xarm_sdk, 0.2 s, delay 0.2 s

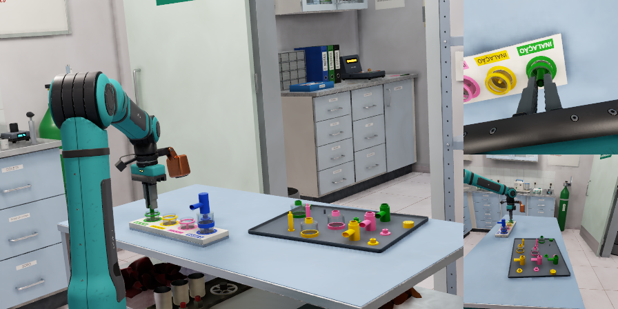R 548 350 69, 0 0 -100, 9 100 0, 12. Camera -708 -1081 530, 74 65 -17, 65 -76 -8
arm.set_servo_cartesian([548.3, 350.4, 69.4, -179.7, -0.2, 174.8])
arm.set_gripper_position(91)

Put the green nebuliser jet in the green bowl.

arm.set_servo_cartesian([548.1, 350.5, 61.0, -179.8, -0.2, 174.8])
arm.set_gripper_position(65)
